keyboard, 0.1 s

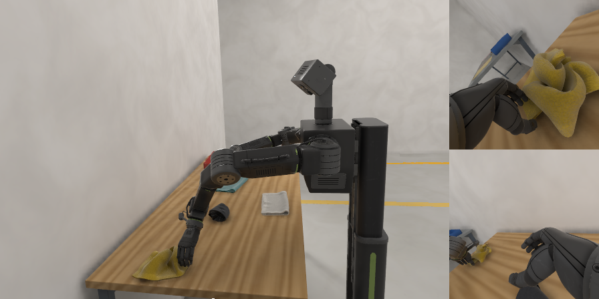R -73 480 1498, -7 53 -85, -100 0 9, 51, tips 13 7 104, 18 71 106, 3 71 105, -11 71 103, -23 70 93. L -179 653 1079, -3 100 -8, 37 9 92, 36, tips 13 -15 104, 18 -64 105, 3 -64 105, -10 -65 102, -23 -66 92. Base. Camera 676, -1 22 98, 100 6 0

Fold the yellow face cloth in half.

R> x1 L> f1 x1
